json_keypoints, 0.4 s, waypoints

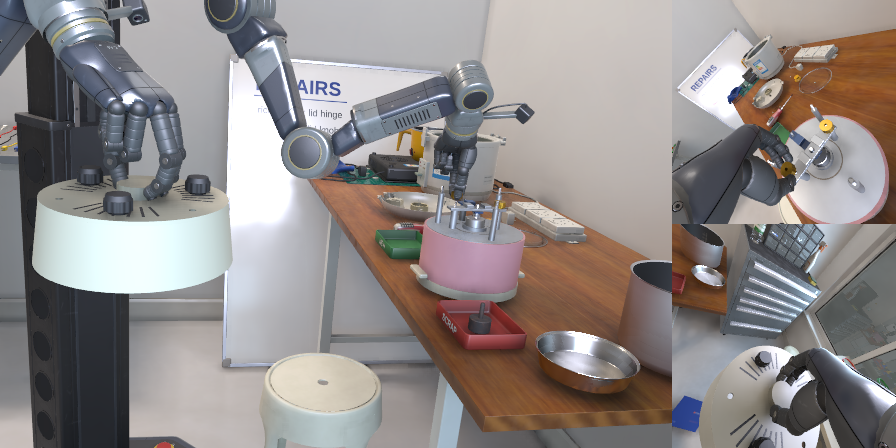R 408 -268 306, 0 0 -100, 99 15 0, 32, tips 14 24 124, 24 69 125, 6 71 125, -10 43 56, -22 42 51. L 449 455 201, 0 0 -100, 47 -88 0, 15, tips 15 -32 124, 24 -62 125, 6 -61 125, -10 -43 56, -22 -42 51. Base. Camera 927 -674 460, -53 80 -28, 81 58 9
{"right": {"points": [408.5, -268.1, 425.9, 382.7, -271.8, 305.9, 433.7, -264.3, 305.8], "thumb": [14.4, 23.5, 124.0], "index": [23.9, 69.1, 125.2], "middle": [6.0, 71.1, 125.2], "ring": [-10.0, 43.0, 55.7], "little": [-21.8, 41.6, 50.9]}, "left": {"points": [449.6, 455.1, 321.1, 457.2, 440.0, 201.1, 440.9, 470.5, 201.2], "thumb": [15.1, -31.9, 123.8], "index": [23.7, -61.7, 124.9], "middle": [6.2, -61.2, 124.8], "ring": [-10.1, -43.1, 56.0], "little": [-22.0, -41.9, 51.1]}, "base": [0.0, 0.0, 0.000]}

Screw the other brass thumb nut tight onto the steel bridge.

{"right": {"points": [408.5, -268.0, 426.4, 390.1, -270.7, 306.4, 426.3, -265.3, 306.3], "thumb": [17.4, 49.6, 115.9], "index": [21.8, 55.4, 121.3], "middle": [6.1, 57.6, 120.1], "ring": [-10.4, 42.6, 55.7], "little": [-21.1, 40.7, 51.6]}, "left": {"points": [450.0, 455.3, 316.3, 455.5, 446.1, 196.3, 446.1, 464.1, 196.2], "thumb": [15.5, -43.0, 120.7], "index": [22.5, -55.3, 123.0], "middle": [6.1, -55.6, 122.7], "ring": [-10.2, -43.4, 55.7], "little": [-21.7, -41.9, 51.2]}}
